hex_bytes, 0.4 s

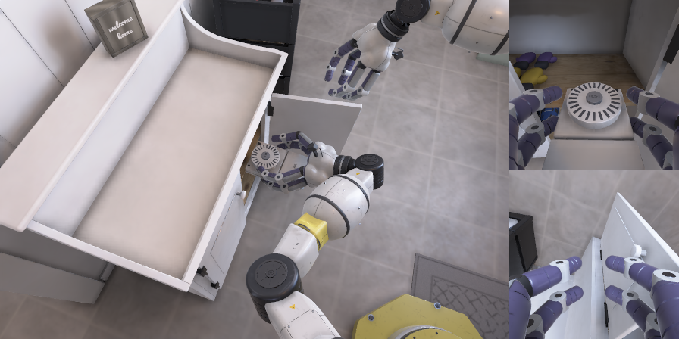R 287 868 767, -40 91 -3, 9 0 -100, 39, tips 29 -32 234, 29 32 234, -29 32 234, -29 -33 234. L 54 1003 545, -85 39 35, 38 0 92, 110, tips 29 68 234, 29 -67 234, -29 -74 234, -29 74 234. Camera 1432, -1 89 45, 100 1 0

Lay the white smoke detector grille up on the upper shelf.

7FE8018018008007FFCD58008008008008008008008008008008008008EB809BFC7F28077F5750800800800800800800800800800800800800
